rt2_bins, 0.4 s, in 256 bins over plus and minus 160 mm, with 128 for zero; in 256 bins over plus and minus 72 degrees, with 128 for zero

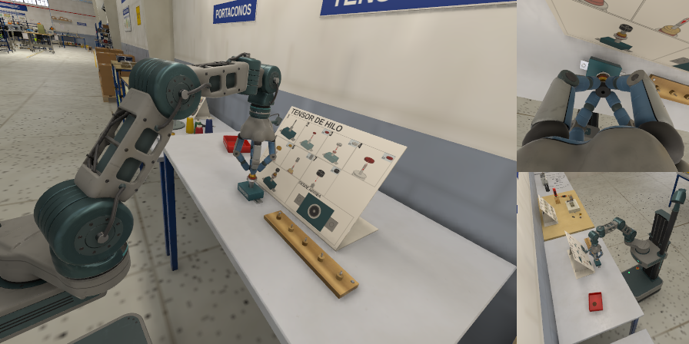R 586 -52 101, 0 0 -100, -58 -81 0, 20, tips 0 -19 155, 20 0 156, 0 20 156, -19 0 156. Base. Camera 141 -557 415, 61 66 -44, 77 -63 12

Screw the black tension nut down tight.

0 128 129 128 128 128 49 247 128 128 128 128 128 128 128 128 128 128 128 128 128 128 128
